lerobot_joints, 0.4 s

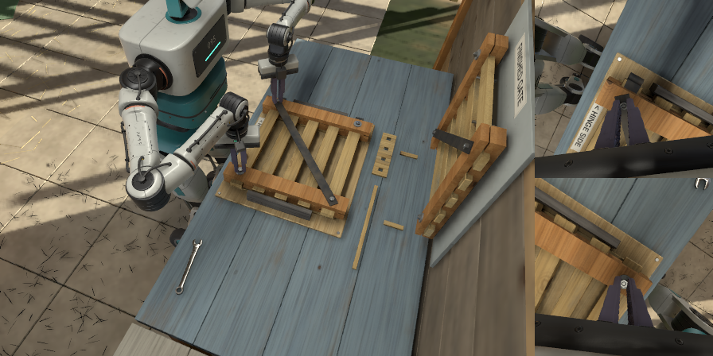R joints 77 58 -75 136 87 -97 143, 316 -208 89, 1 0 -100, -91 -40 -1, 12. L joints 86 42 -87 132 88 -93 -142, 314 132 87, 1 0 -100, 80 61 1, 12. Torso joints 363. Base. Camera 656 -843 1023, -21 54 -81, 93 37 0
{"right_j1.pos": 76.5, "right_j2.pos": 57.9, "right_j3.pos": -75.5, "right_j4.pos": 135.8, "right_j5.pos": 86.9, "right_j6.pos": -97.1, "right_j7.pos": 143.0, "right_grip.pos": 9, "left_j1.pos": 86.1, "left_j2.pos": 41.5, "left_j3.pos": -86.6, "left_j4.pos": 132.3, "left_j5.pos": 87.9, "left_j6.pos": -92.6, "left_j7.pos": -142.1, "left_grip.pos": 9, "t1.pos": 363.5, "forward.pos": 0.0, "left.pos": 0.0, "turn_left.pos": 0.0}

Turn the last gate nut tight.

{"right_j1.pos": 76.5, "right_j2.pos": 57.5, "right_j3.pos": -75.6, "right_j4.pos": 135.4, "right_j5.pos": 87.1, "right_j6.pos": -97.4, "right_j7.pos": 142.4, "right_grip.pos": 21, "left_j1.pos": 86.0, "left_j2.pos": 41.7, "left_j3.pos": -86.4, "left_j4.pos": 131.9, "left_j5.pos": 88.3, "left_j6.pos": -92.5, "left_j7.pos": -142.6, "left_grip.pos": 21, "t1.pos": 363.4, "forward.pos": 0.0, "left.pos": 0.0, "turn_left.pos": 0.0}
